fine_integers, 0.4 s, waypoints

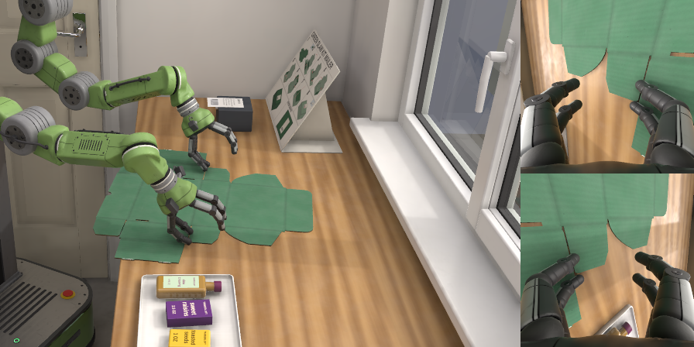R 756 -129 42, 48 34 -81, 81 19 56, 79, tips 18 -47 147, 18 48 147, -18 48 147, -18 -46 146. L 624 225 43, 60 5 -80, -73 -39 -57, 80, tips 18 48 147, 18 -48 147, -18 -48 147, -18 45 146. Base. Camera 1379 -1428 954, -31 83 -47, 92 39 7
75551,-12934,4242,16695,22623,8662,7950,1842,-4740,14709,1842,4810,14671,-1842,4806,14672,-1842,-4585,14631,62355,22491,4301,-22306,14551,-7048,8003,1842,4823,14701,1842,-4780,14655,-1842,-4780,14655,-1842,4461,14637,0,0,0

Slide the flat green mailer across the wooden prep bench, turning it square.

72398,-13178,3742,15515,24757,8173,7961,1842,-4669,14712,1842,4772,14700,-1842,4772,14700,-1842,-5585,14631,54595,20303,3301,-23783,13344,-6039,8016,1842,4837,14701,1842,-4762,14684,-1842,-4761,14685,-1842,5916,14530,-51,19,-1
